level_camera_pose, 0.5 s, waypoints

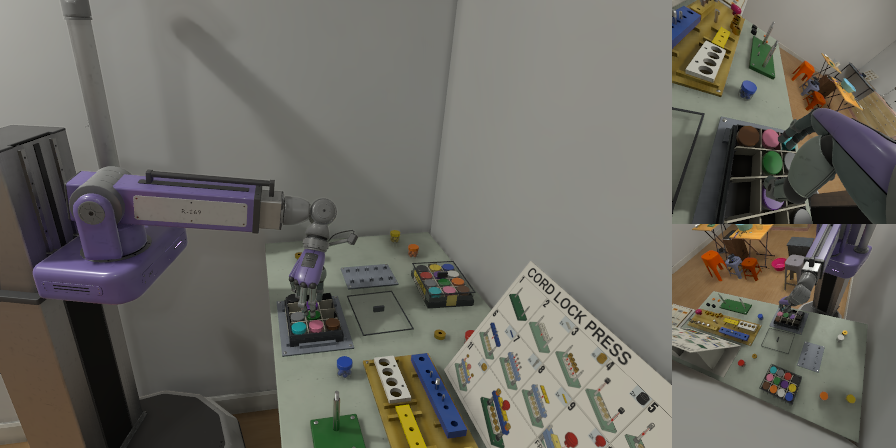R -45 664 928, 3 100 -1, -33 0 -94, 51, tips 15 13 122, 24 79 123, 6 79 123, -8 29 70, -17 31 62. Base. Camera 1539, 1 43 90, 100 -1 0
R489666482503600499467500406051t500500500i500500500m500500500r500500500l500500500 B500500500

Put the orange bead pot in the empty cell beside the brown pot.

R517664517502600500523499403053i500502500m501502500r499502508l500502508
